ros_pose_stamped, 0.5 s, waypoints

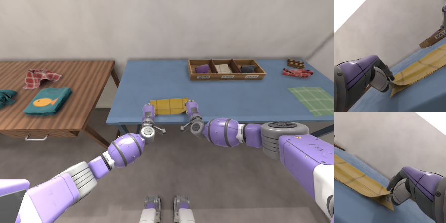R 577 -127 28, 68 6 -73, 73 6 68, 9, tips 15 35 124, 21 59 125, 4 59 125, -13 61 122. L 551 97 28, 68 6 -73, -73 -6 -68, 3, tips 15 -38 124, 21 -56 125, 4 -56 125, -13 -56 122. Base. Head 0 54. Camera 122 0 600, 59 0 -81, 0 -100 0
right_pose: {position: {x: 0.5773, y: -0.1271, z: 0.0276}, orientation: {x: 0.630, y: 0.686, z: 0.269, w: 0.247}}
right_gripper: {position: 0.0088}
right_thumb: {thumb_x: 0.0151, thumb_y: 0.0355, thumb_z: 0.1235}
right_index: {index_x: 0.0206, index_y: 0.0593, index_z: 0.1249}
right_middle: {middle_x: 0.0040, middle_y: 0.0593, middle_z: 0.1248}
right_ring: {ring_x: -0.0127, ring_y: 0.0612, ring_z: 0.1217}
left_pose: {position: {x: 0.5509, y: 0.0971, z: 0.0275}, orientation: {x: -0.686, y: 0.630, z: -0.247, w: 0.268}}
left_gripper: {position: 0.0033}
left_thumb: {thumb_x: 0.0146, thumb_y: -0.0378, thumb_z: 0.1241}
left_index: {index_x: 0.0212, index_y: -0.0559, index_z: 0.1255}
left_middle: {middle_x: 0.0041, middle_y: -0.0562, middle_z: 0.1249}
left_ring: {ring_x: -0.0127, ring_y: -0.0558, ring_z: 0.1218}
base: {forward: 0.0000, left: 0.0000, turn_left: 0.000}
head: {pan: -0.001, tilt: 0.943}

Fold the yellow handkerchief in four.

right_pose: {position: {x: 0.5491, y: -0.1273, z: 0.0388}, orientation: {x: 0.630, y: 0.685, z: 0.269, w: 0.247}}
right_gripper: {position: 0.0266}
right_thumb: {thumb_x: 0.0151, thumb_y: 0.0247, thumb_z: 0.1244}
right_index: {index_x: 0.0207, index_y: 0.0686, index_z: 0.1256}
right_middle: {middle_x: 0.0039, middle_y: 0.0693, middle_z: 0.1255}
right_ring: {ring_x: -0.0127, ring_y: 0.0691, ring_z: 0.1217}
left_pose: {position: {x: 0.5244, y: 0.0958, z: 0.0395}, orientation: {x: -0.686, y: 0.630, z: -0.247, w: 0.268}}
left_gripper: {position: 0.0250}
left_thumb: {thumb_x: 0.0149, thumb_y: -0.0246, thumb_z: 0.1241}
left_index: {index_x: 0.0214, index_y: -0.0685, index_z: 0.1254}
left_middle: {middle_x: 0.0040, middle_y: -0.0687, middle_z: 0.1251}
left_ring: {ring_x: -0.0127, ring_y: -0.0691, ring_z: 0.1217}
base: {forward: 0.0001, left: 0.0000, turn_left: 0.000}
head: {pan: -0.002, tilt: 0.942}
